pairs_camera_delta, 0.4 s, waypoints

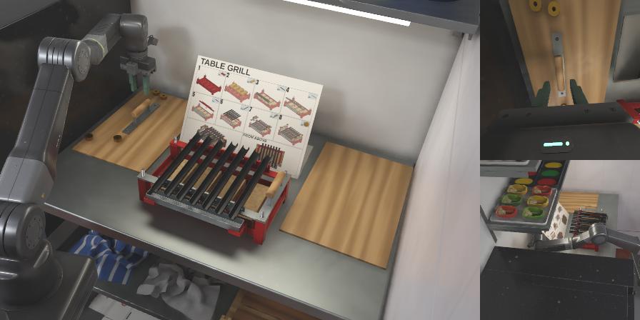R -342 -243 1637, -6 78 63, 92 29 -28, 39. Base. Camera 982, 6 -78 -62

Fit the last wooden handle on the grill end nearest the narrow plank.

position x=-6 y=+63 z=+47 | base forward=+0 left=+0 turn_left=+0.0
